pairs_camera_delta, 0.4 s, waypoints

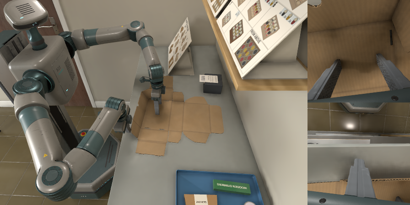R -136 148 1032, 10 51 85, 14 -86 50, 0. L 29 30 1174, 6 72 69, 17 -69 71, 79. Base. Camera 845, -5 -72 -69

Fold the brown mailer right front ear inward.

R: position x=+49 y=-9 z=-27 rotation rx=+0.4 ry=-0.5 rz=-0.4 | L: position x=+1 y=+7 z=+8 rotation rx=-0.1 ry=+0.3 rz=-0.3 grip=+1 | base forward=+0 left=+0 turn_left=+0.0
